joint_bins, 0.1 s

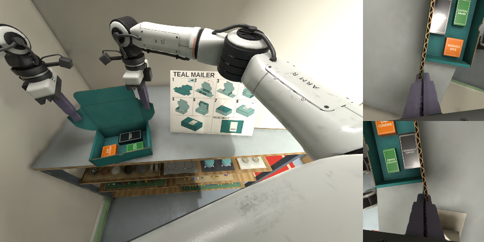R joints 97 4 -92 54 -83 93 -17, 563 -23 976, -1 0 -100, 92 -38 -1, 2. L joints 100 30 -99 61 -80 91 -48, 590 247 975, -1 0 -100, -98 -20 1, 2. Torso joints 355. Base. Head -20 49. Camera 143 -27 1321, 62 -23 -75, -34 -94 0

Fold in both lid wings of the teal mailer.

129 131 126 140 127 124 174 1 130 134 126 143 127 123 174 0 128 128 128 128 128 128
